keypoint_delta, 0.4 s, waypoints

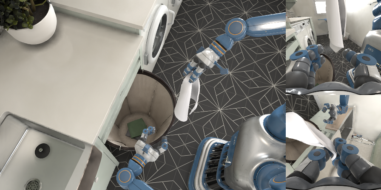R 158 766 443, -66 57 -49, -46 -82 -33, 0, tips 0 -7 117, 18 8 120, -21 5 118. L 25 977 263, 59 9 81, 81 0 -59, 40, tips 0 32 116, 15 -30 117, -15 -30 117. Camera 1898, -3 90 43, 100 4 0

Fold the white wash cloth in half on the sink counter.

R501499500t500518487i497484491m506488493 L500500501501500497502500498t500500500i500500500m500500500
